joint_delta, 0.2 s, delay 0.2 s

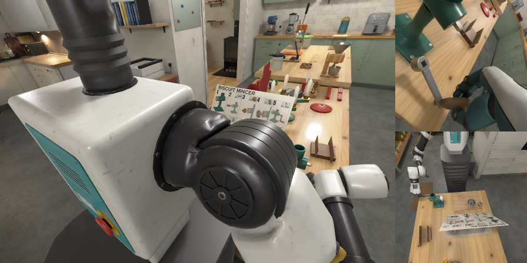R joints -14 42 122 20 -68 11, 389 -389 950, 1 -24 -97, 99 13 -2, 16, tips 14 30 124, 25 61 125, 6 62 125, -10 43 56, -22 42 51. Torso joints 448. Base. Camera -132 -232 1492, 66 50 -56, 56 -83 -8

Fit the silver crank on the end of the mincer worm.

R534604380789662447485t503531487i496483493m499484493r500500500l501499501 B500500500
